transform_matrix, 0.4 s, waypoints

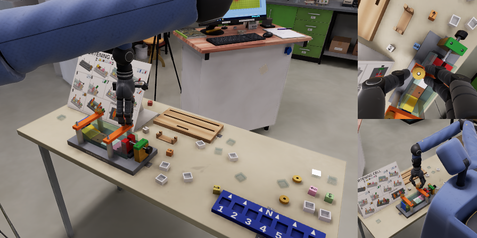R 626 -243 140, -3 0 -100, -91 -42 3, 32, tips 0 -28 177, 15 26 178, -15 27 179. Base. Camera -103 -865 727, 75 40 -53, 48 -88 2
matrix: 0.418 -0.908 -0.035 0.626 -0.908 -0.418 -0.005 -0.243 -0.010 0.033 -0.999 0.140; gripper: 0.032; thumb: 0.000 -0.028 0.177; index: 0.015 0.026 0.178; middle: -0.015 0.027 0.179
base: 0.000 0.000 0.000

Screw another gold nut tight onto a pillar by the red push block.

matrix: 0.938 -0.345 -0.023 0.625 -0.346 -0.938 -0.027 -0.240 -0.012 0.034 -0.999 0.140
